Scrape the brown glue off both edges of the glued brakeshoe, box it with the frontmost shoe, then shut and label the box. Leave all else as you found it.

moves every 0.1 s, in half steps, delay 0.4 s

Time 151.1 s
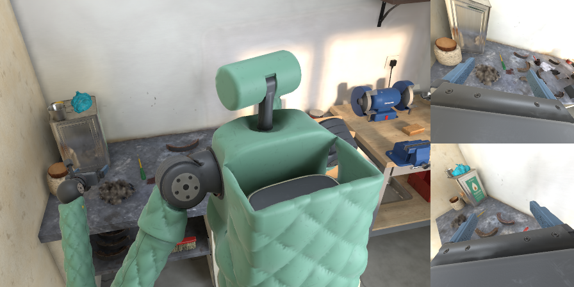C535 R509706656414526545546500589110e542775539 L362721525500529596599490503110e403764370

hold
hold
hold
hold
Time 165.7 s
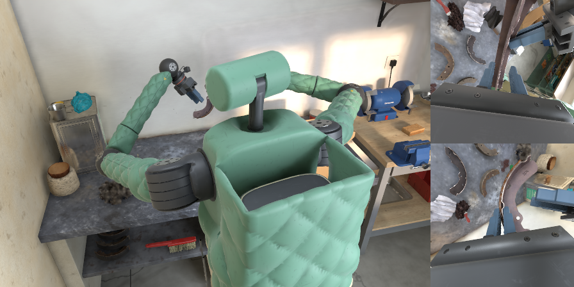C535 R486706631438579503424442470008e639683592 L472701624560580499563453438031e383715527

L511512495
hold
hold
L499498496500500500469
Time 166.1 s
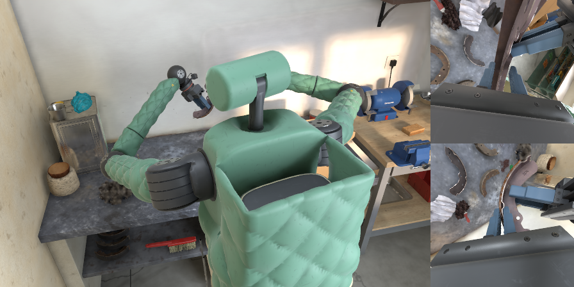C535 R485706631438579503424442470008e638683592 L479710624559581498563453438031e386719527

hold
hold
hold
L499496496
hold
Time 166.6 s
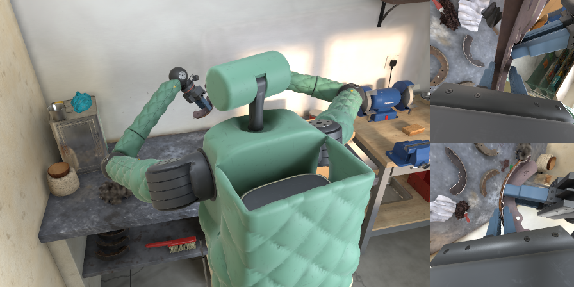C535 R486706631438579503424442470008e638683592 L480711624559581498563453438025e387720527

hold
R498496499500500500531
hold
hold
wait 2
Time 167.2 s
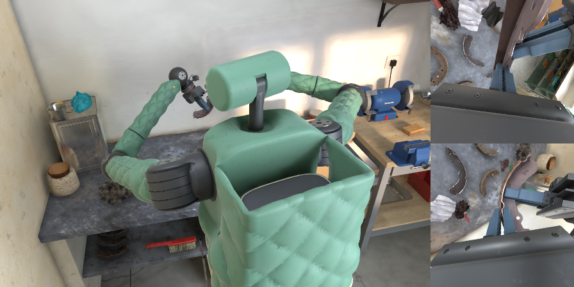C535 R486706631438579503424442470008e639683592 L480711624559581498563453438003e387720527

hold
R506490492
R518478488
R529464483
R536458479
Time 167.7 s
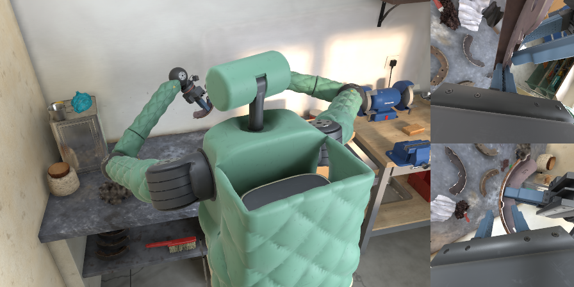C535 R486706631438579503424442470038e639683592 L480711624559581498563453438003e387720527

R536458479
R530462480e515484492
R520474487
R506486492
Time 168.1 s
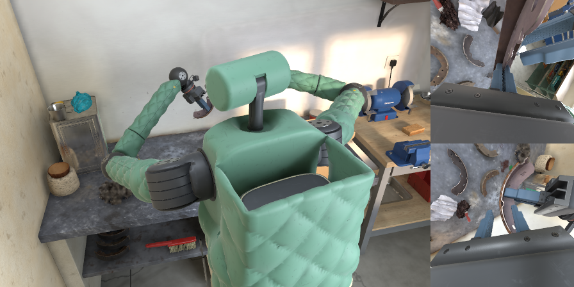C535 R489703630438578503424442470039e642681590 L480711624559581498563453438003e387720527

hold
hold
hold
R501496496 B499499500
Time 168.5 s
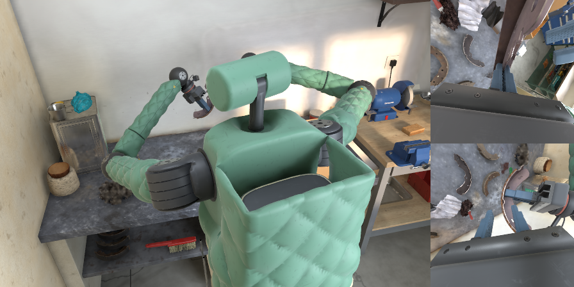C535 R496696626438578503425442470039e647677587 L480711624559581498563453438003e387720527

B498495500
B495490500
B492484500
B489479500
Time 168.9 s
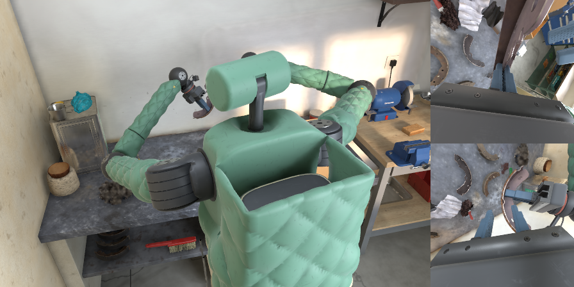C535 R496695626438579503424442470039e647677587 L480711624559581498563453438003e387720527

B487474500
B484469500
B482465499
B479460499
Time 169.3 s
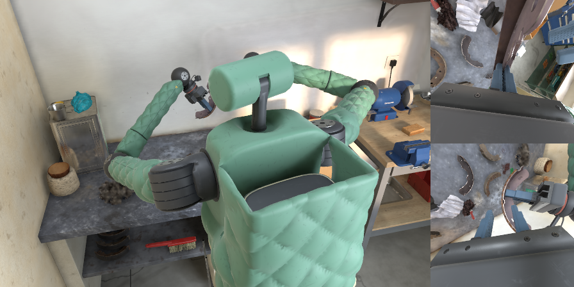C535 R500695626438579503424442470039e653677586 L484712624559581498563453438003e392720527

B478457499
B476453500
B474449499
B473447499
